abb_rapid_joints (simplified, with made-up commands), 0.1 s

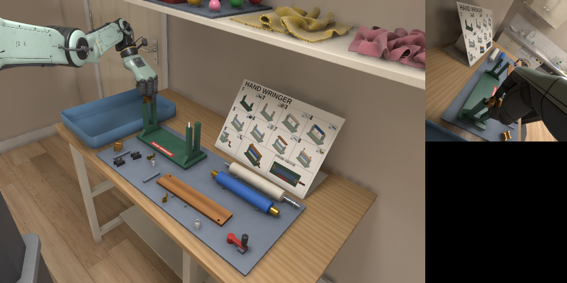R joints 29 64 26 -32 -109 122, 616 -424 191, 2 -3 -100, -91 -42 -1, 8, tips 19 37 149, 21 74 151, 8 54 76, -13 52 67. Torso joints 727. Base. Camera -455 -267 713, 77 -32 -56, -34 -94 6
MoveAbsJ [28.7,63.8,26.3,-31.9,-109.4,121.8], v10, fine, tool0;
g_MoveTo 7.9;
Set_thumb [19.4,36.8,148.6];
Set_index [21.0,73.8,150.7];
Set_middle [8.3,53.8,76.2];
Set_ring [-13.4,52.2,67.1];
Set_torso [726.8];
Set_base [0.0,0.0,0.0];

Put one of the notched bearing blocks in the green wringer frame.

MoveAbsJ [28.4,62.1,28.2,-32.4,-108.6,122.6], v80, fine, tool0;
g_MoveTo 0.0;
Set_thumb [20.5,48.9,145.5];
Set_index [23.0,60.3,146.8];
Set_middle [8.2,53.8,76.1];
Set_ring [-13.4,52.3,67.1];
Set_base [0.2,0.0,0.0];
